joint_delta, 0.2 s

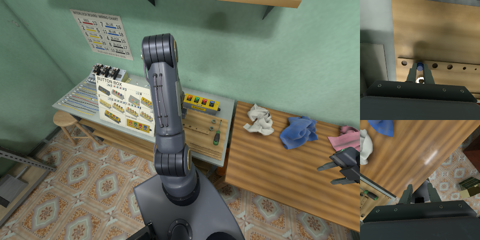R joints -6 37 18 79 -30 75 35, 523 -117 1036, 0 0 -100, -8 -100 0, 39. L joints 52 24 -7 117 -19 23 -2, 238 491 823, 0 0 -100, 64 -77 0, 16. Torso joints 530. Base. Head 60 55. Camera 9 63 1533, 29 49 -82, 86 -50 0

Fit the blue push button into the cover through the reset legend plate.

R500500500500500500500500 L500485502502503513496494 B500500500
